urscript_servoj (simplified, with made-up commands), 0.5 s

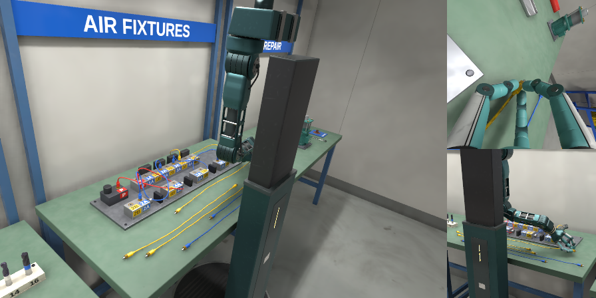R joints 81 -7 92 36 -52 39, 179 -418 45, -1 -83 -56, -87 -26 41, 10, tips 0 -14 152, 9 5 150, -12 7 153. Torso joints 792. Base. Camera -463 875 730, 50 -76 -41, -80 -59 12
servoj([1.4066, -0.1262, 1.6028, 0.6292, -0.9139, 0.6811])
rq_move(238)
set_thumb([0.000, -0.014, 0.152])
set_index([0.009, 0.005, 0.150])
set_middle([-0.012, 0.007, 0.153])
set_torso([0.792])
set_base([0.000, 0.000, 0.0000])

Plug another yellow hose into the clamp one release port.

servoj([1.4081, -0.1331, 1.6512, 0.6117, -0.9477, 0.7105])
rq_move(255)
set_thumb([0.000, -0.011, 0.151])
set_index([0.011, 0.006, 0.151])
set_middle([-0.008, 0.005, 0.151])
set_base([0.000, 0.000, 0.0003])
